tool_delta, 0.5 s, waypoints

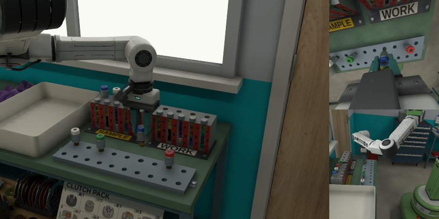R -57 510 924, 0 100 0, 93 0 -37, 27. Base. Camera 1434, 1 44 90, 100 -2 0

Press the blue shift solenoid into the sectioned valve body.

R594500425500500500489 B500500500
